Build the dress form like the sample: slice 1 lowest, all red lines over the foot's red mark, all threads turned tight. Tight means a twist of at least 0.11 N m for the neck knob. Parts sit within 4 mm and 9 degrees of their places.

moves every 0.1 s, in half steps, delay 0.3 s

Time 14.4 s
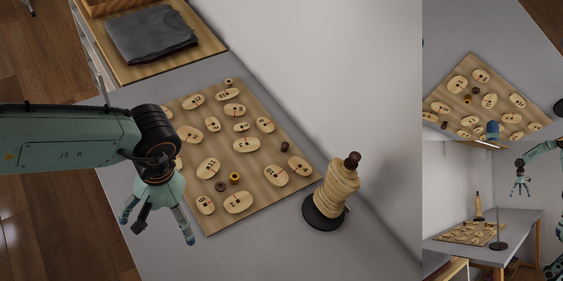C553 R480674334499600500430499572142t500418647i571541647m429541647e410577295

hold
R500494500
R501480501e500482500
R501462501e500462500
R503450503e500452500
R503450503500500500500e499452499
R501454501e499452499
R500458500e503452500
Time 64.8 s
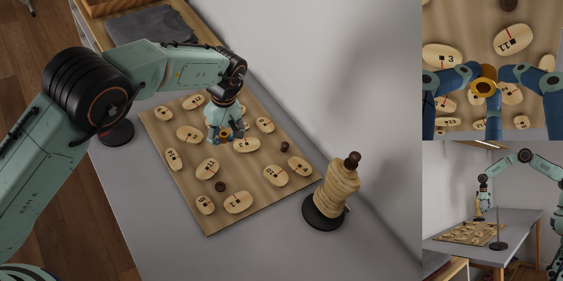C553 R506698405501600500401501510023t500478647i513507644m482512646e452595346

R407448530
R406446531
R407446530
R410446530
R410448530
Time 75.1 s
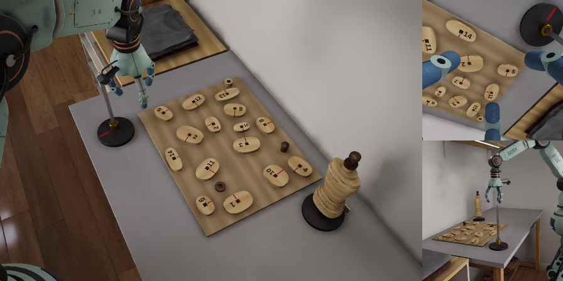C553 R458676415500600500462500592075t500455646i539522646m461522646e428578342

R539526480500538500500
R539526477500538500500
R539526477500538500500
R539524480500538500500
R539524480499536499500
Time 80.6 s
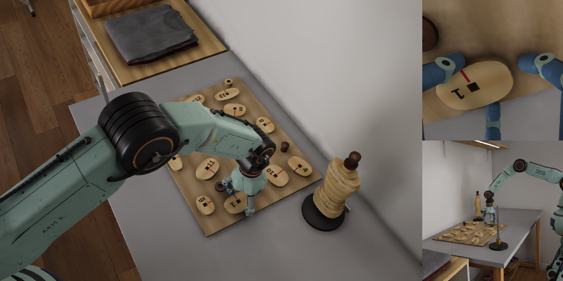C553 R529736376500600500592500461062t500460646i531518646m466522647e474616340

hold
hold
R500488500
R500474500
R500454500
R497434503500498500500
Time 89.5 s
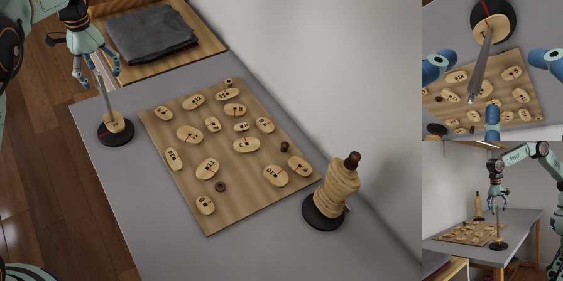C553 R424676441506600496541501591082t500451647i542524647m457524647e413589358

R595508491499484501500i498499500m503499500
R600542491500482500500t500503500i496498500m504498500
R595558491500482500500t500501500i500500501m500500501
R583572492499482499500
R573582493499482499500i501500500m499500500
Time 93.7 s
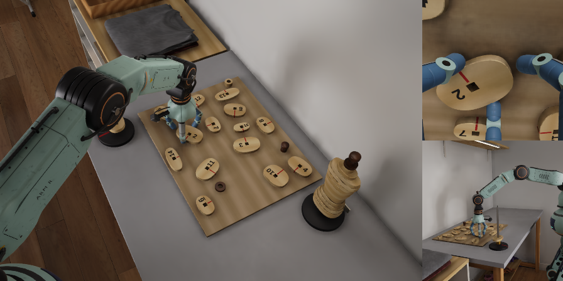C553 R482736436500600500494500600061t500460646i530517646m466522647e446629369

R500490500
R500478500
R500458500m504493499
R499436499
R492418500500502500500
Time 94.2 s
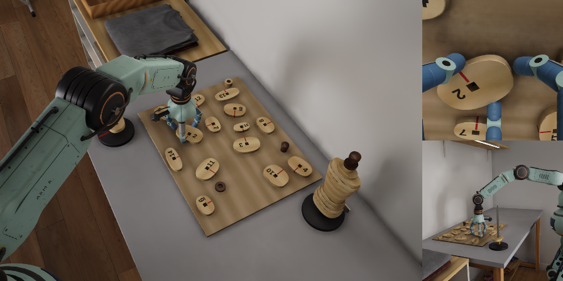C553 R482734436500600500494500600060t500460646i528517646m466522647e446627369

R483406500500506500500
R469404503500512500500
R459408505500516500500
R449410506500518500500
R446412507500520500500
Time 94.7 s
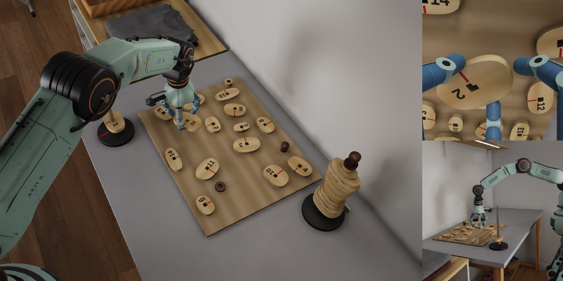C553 R479714436500600500498500600060t500460646i528517646m465521647e442612365

R444414507499520501500
R444414507497520500500m503493499
R441416507499520499500
R436414508500522500500
R432424507500522500500
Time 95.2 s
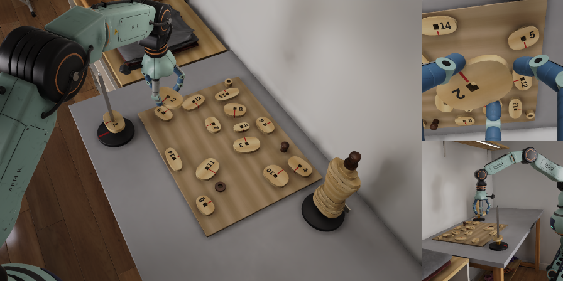C553 R465690438501600500515500599060t500460646i528517646m465521647e433598361

R425430508500522500500
R421440510500520500500
R418448510500520500500
R421458510500518500500
R435474510500514500500
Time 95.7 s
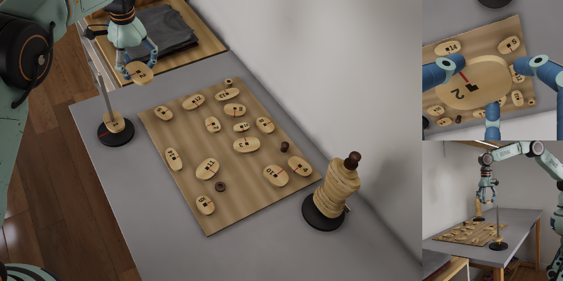C553 R446668440502600500535500594060t500460646i528517646m464521647e422590357

R455484506501510501500
R472490503501506501500
R489496500
hold
hold
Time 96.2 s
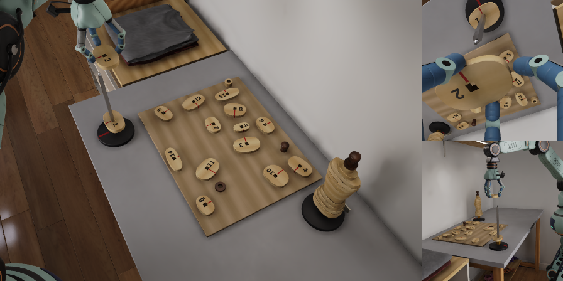C553 R429660443502600500548499588060t500460646i528517646m464521647e415588357

hold
R494510500m504494499
R489524500499498499500t500504500i501500500m504495499
R482540499497496497500
R476552499499494499500
R482548499i501501500m503495499
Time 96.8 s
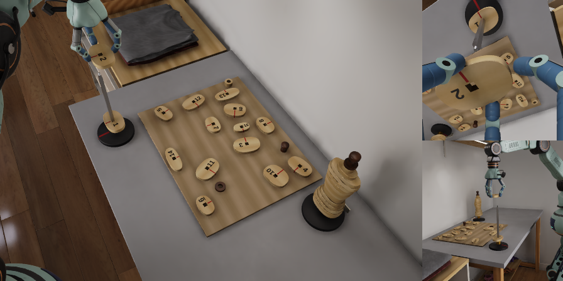C553 R428661443502600500548499588060t500460646i528517646m464521647e415588357

R493538499501498499500t500504499
R499534499m503496499
R500534500499500499500i501500500
R500538500496500499500
R500540503493500496500
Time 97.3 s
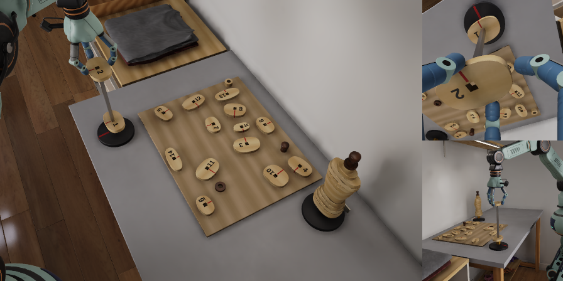C553 R424674442504600500545499589061t500460647i529517646m464521647e413589359

R499544504489500492500
R497548503484500488500
R497552503481500488500
R497552503481500488500
R497554503481500488500
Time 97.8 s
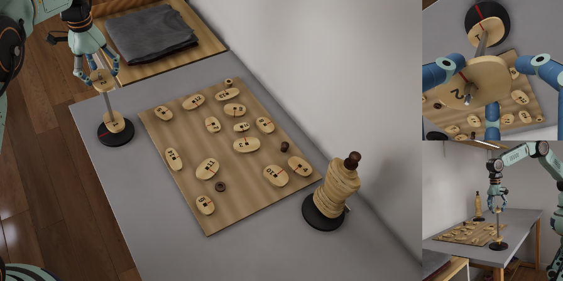C553 R424684442509599492545503589062t500460647i530517646m463521647e412598365

R497556503486500489500
R500570503490500493500
R501580501
R501586501
R500584500
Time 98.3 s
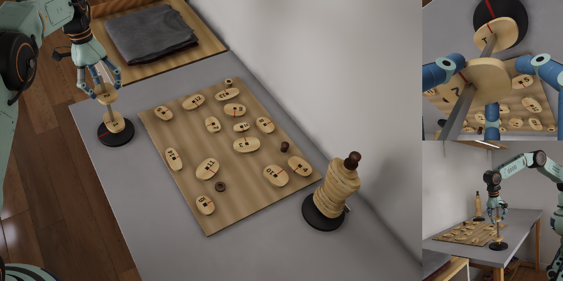C553 R423699442519595476546513588062t500460647i530517646m463520647e409614375

R499570501
R499550501
R500536500
R500524500t500502500m504498500
R500512500t500501500m501499500
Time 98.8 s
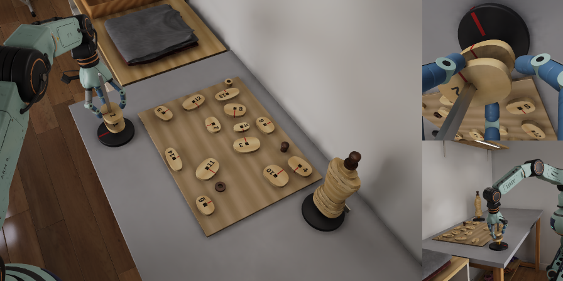C553 R424721442519595475546514588062t500460647i530517646m463520647e409625379

Rt500499500i501501500m499500500
Rt500497500i503502500m497501500
Rt500495500i505503500m495502500
Rt500490500i512507501m491505500
Rt500493500m495503500
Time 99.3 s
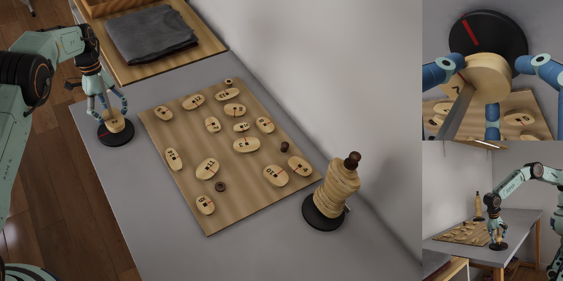C553 R424724442519595475546513588064t500459647i530517646m463521647e409627379

Rm498502500
hold
hold
hold
hold
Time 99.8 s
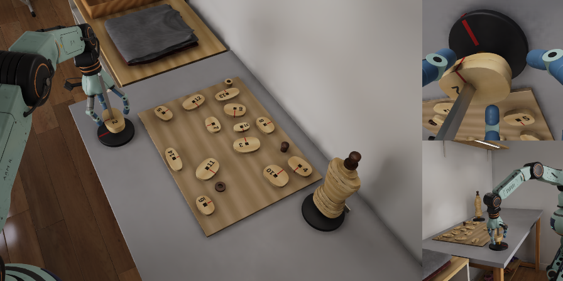C553 R424724442519595475546513588084t500450647i542524647m456525647e409627379

R500488500
R500474500
R500450500
R500428500
R500406500
R499394499501500501500
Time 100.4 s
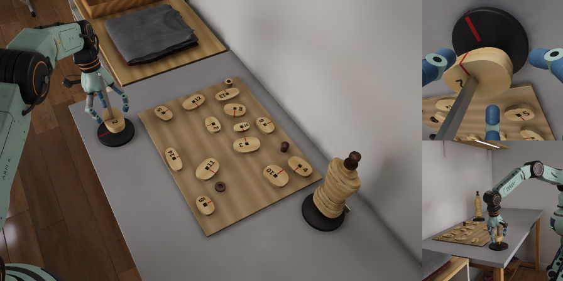C553 R424719442519595475546513588084t500450647i543525647m456525647e409623378

R500392497509500506500
R503392497519500512500
R504396496524500518500
R504394496529500519500
R504394496523500517500
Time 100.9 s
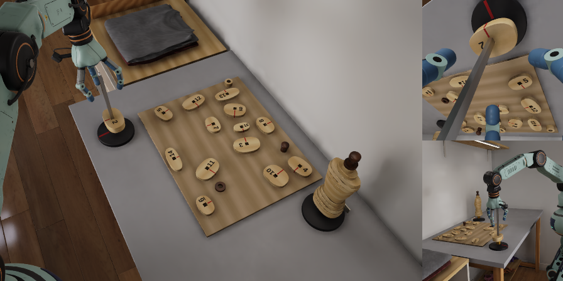C553 R423691443515597483545509589084t500450647i543525647m456525647e410604370

R507398493514504514500t500505500i496498500m504498500
R532422481506514511500
R559454465500526506500m504498500
R577490455499534501500t500503499i496498499m504497499
R580518452499536501500t500501500i499500500m501499500
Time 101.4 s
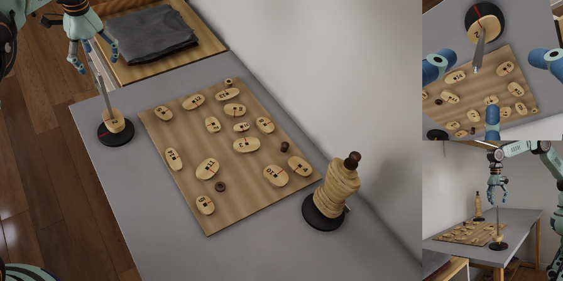C553 R426664441501600501549499587078t500453647i540523647m459524647e415586355

R580530452500538500500
R581534453500538500500
R580538452500538500500
R578542453499538499500
R577544455499538499500
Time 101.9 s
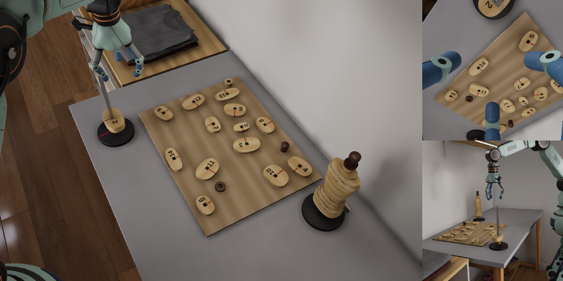C553 R448668428500600500575500566074t500455647i539523647m461523647e424581347

R574548455500538500500
R574550455500538500500
R574548455499536499500
R574548458499536499500
R573550456501538499500
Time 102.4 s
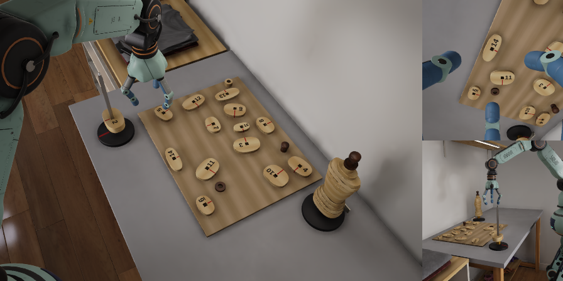C553 R469680415499600500594501534074t500455647i539523647m461523647e433581344

R573550456501538499500
R574550455500536500500
R576548456500536500500
R576548456499538499500
R576550454499538499500
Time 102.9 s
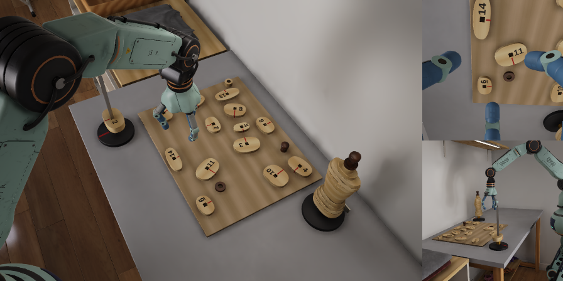C553 R489694402499600500600501499074t500455647i539523647m461523647e444586343

R574550455501536499500
R574550455501538499500
R576550454500538500500
R576548456499538499500
R574548458500538497500
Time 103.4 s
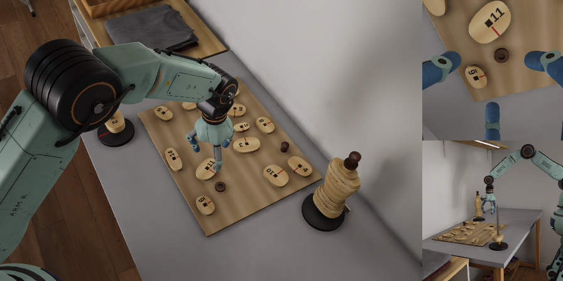C553 R509708390499600500593501464074t500455647i539523647m461523647e457595341

R566544461501534499500
R555536467501528499500
R538524475499518499500
R522516485499512499500
R511508494
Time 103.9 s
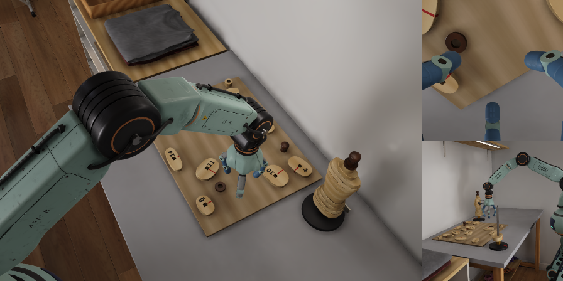C553 R528720379500600500577501436074t500455647i539523647m461523647e469606338

hold
hold
hold
B502502500
B509507500
B519514500
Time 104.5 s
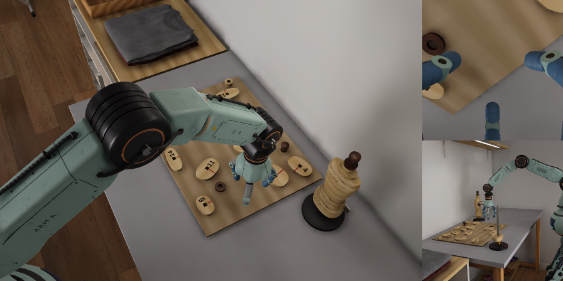C553 R531722377500600500573500432074t500455647i539523647m461523647e471609338

B529521500
B537527500
R500502503 B542531500
B544533500
B544533500
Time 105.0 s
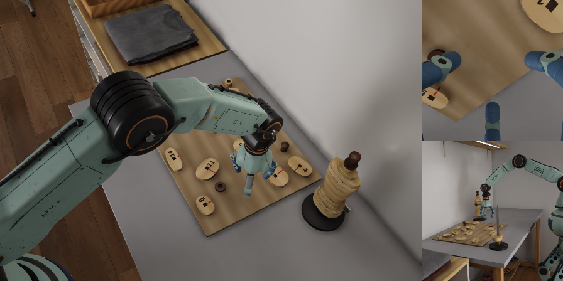C553 R533722388500600500573500432074t500455647i539523647m461523647e474608352

B541531501
B536527501
B529522500
B520514500
B510507500
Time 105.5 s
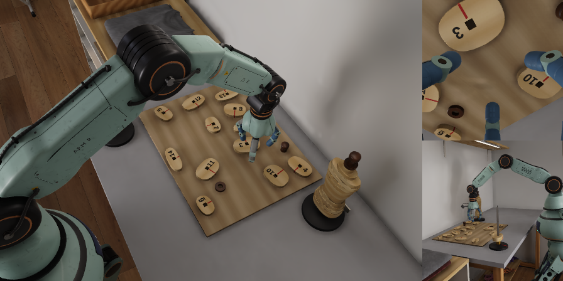C553 R537722419500600499573500432074t500455647i539523647m461523647e478608380

hold
hold
hold
hold
hold
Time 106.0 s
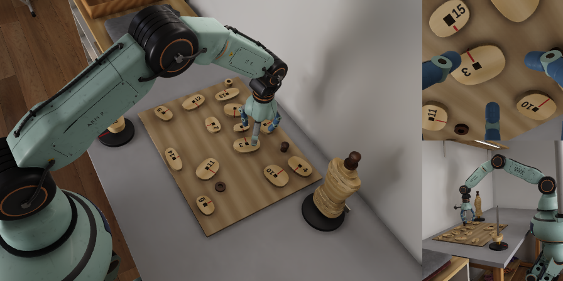C553 R538722426500600499573500432074t500455647i539523647m461523647e479609387

hold
hold
R500508500500502500500
R500518500500504500500
R499532499500506500500
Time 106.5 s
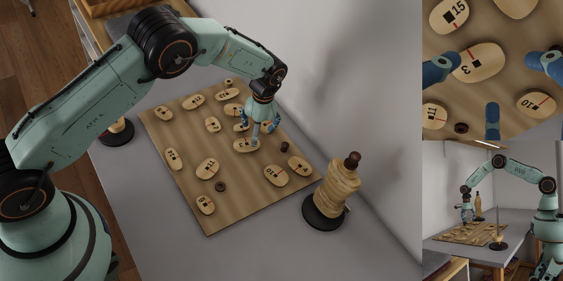C553 R538722426500600500573500432074t500455647i539523647m461523647e479608387

R497542497500506500500
R499546499
R500542500
R500532500
R500520500
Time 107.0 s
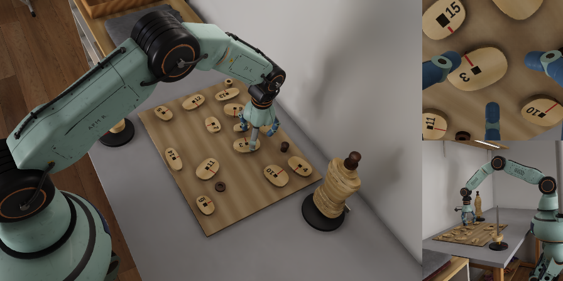C553 R538729425500600499571500429074t500455647i539523647m461523647e481614388

R500510500
hold
hold
Rt500505500i496497500m505498500
hold
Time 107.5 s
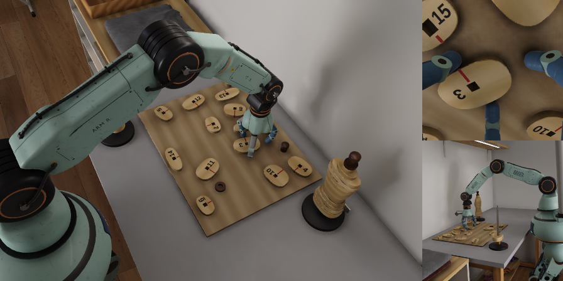C553 R538736425500600499570500429074t500455647i539523647m461523647e482617389

Rt500505500i496497500m505497500
Rt500505500i495497500m505497500
Rt500501499i498499499m502499499
Rt500504499i495497499m506496499
Rt500504499m506495498
Rt500506499i496498499
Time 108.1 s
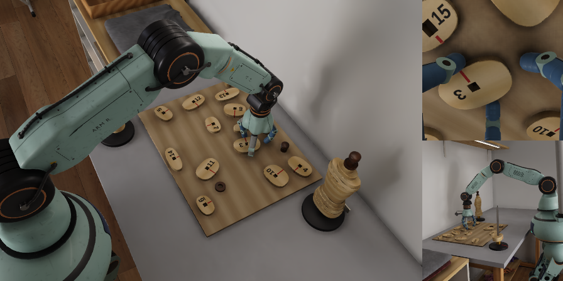C553 R538736425500600499570500429063t500461647i533519647m465521647e482617389

Rt500506499i497498499m505494499
Rm504494499
hold
R500494500
R500482500
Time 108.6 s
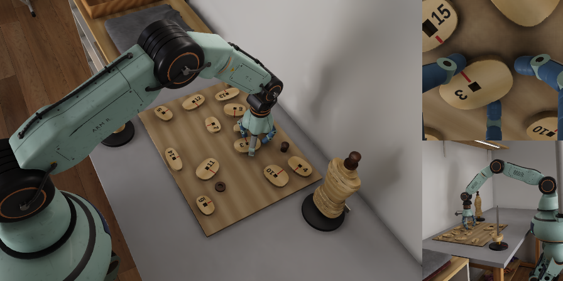C553 R538736425500600499570500429058t500461646i529517645m467521647e482617389

R500460500
R499438499
R486418500500494500500
R466406503500486500500
R448412508500474500500
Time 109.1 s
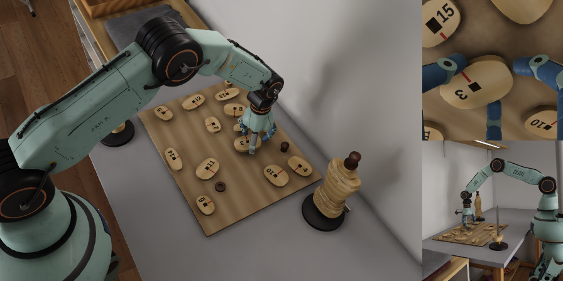C553 R538727425500600500571500429058t500461646i528516645m467521647e480611387

R432434509499466501500m504493499
R424452512499462501500
R422456511499462501500
R422456511499462501500
R422458511499462501500
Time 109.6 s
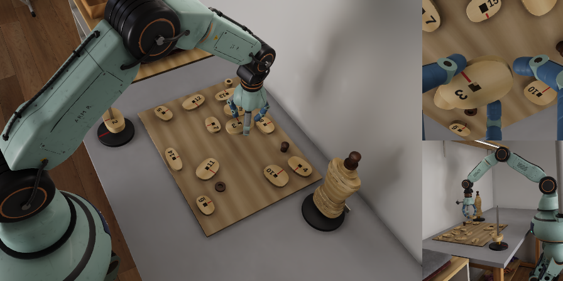C553 R523707427501600500586499449058t500461646i528516645m467521647e468593384

R422458511500462503500
R422458511500462503500
R422456511499460501500
R422456511499460501500
R422456511499462501500
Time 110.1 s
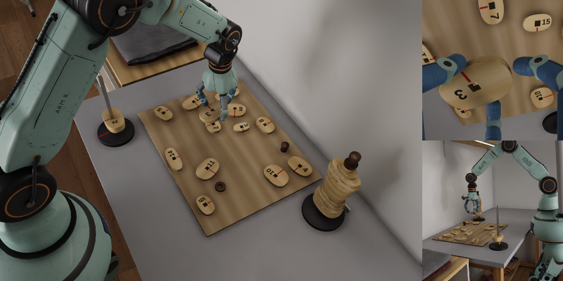C553 R502696431500600500598500483058t500461647i528516645m466521647e453580381

R422456511500464500500
R422456511500462500500
R422456511500462503500
R422458511500462503500m504492498
R422456511499460501500
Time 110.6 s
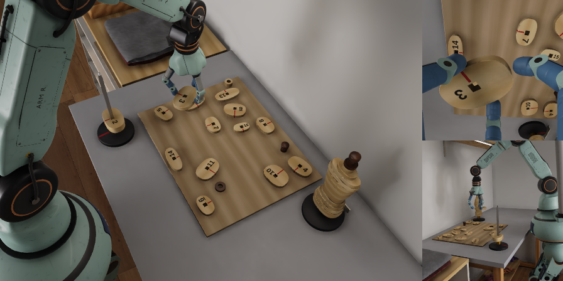C553 R483685433501600500599499515058t500461647i528516645m466521647e439570376

R421458512499460501500
R422460511499462501500
R422462511499462501500
R421462512500462500500
R418466513501462501500
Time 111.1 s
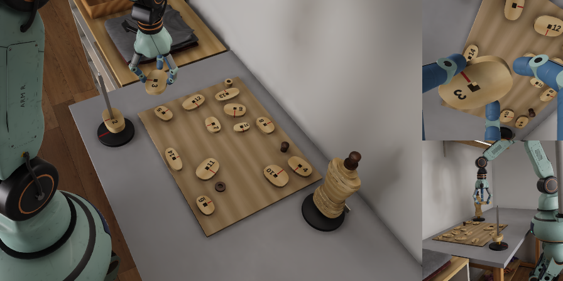C553 R462673437501600500586500551058t500461647i528516645m465520647e429564369

R417468511500462503500
R424472510499466501500
R431476511499468501500
R446482509499474501500
R465490505501484501500
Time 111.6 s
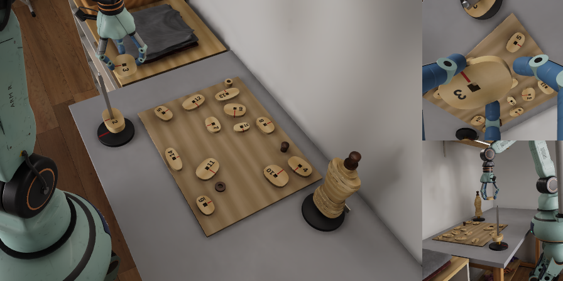C553 R438663440501600500560500580058t500461647i528516645m465520646e421562364

R480496503501492501500
hold
R500500500
hold
hold
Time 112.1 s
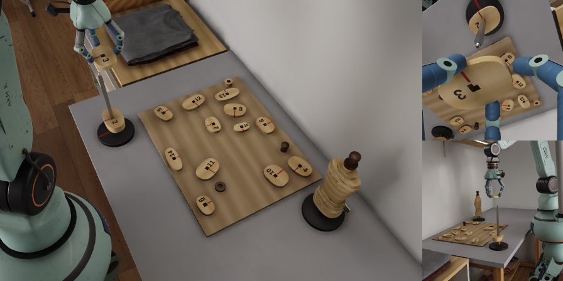C553 R429660442500600500548500587058t500461647i528516645m465520646e420561363

R494510500t500505499m505494499
R489520500499498499500i501501500m504495499
R479534499497494497500t500504499
R473546499500494497500
R477546500500496497500
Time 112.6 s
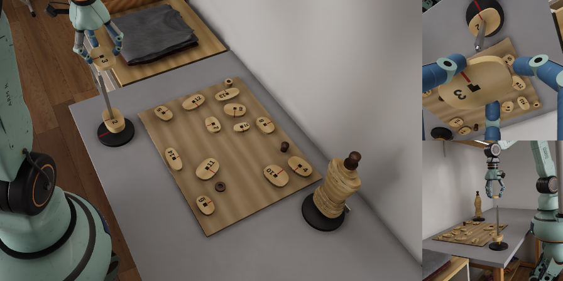C553 R428662442500600500548500588058t500461647i528516645m465520647e419561364

R489538500m503495499
R496534499
R500532500m503496499
R500532500
R500534500497500497500i501500501
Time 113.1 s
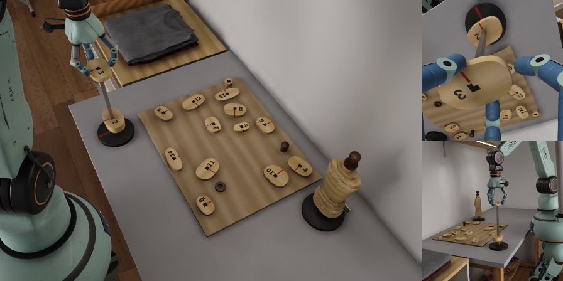C553 R424673441502600499545500589060t500461646i529517645m465520647e419563369

R499538501491500494500
R499540504486500492500
R499540504483500489500
R497540503484500488500
R499542501484500488500
